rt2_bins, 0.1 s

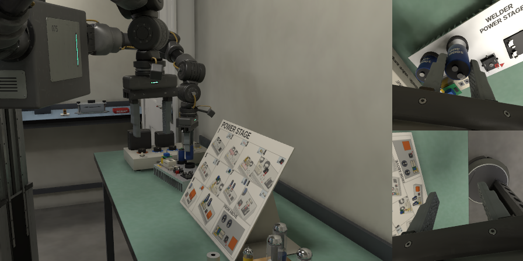R 440 -267 313, 0 0 -100, -82 -58 0, 60. L 433 371 121, 0 0 -100, -14 -99 0, 34. Base. Camera 648 -1159 490, -12 97 -19, 99 12 -1

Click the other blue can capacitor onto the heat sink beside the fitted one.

0 128 128 128 128 128 128 116 128 128 127 128 128 128 200 128 128 128
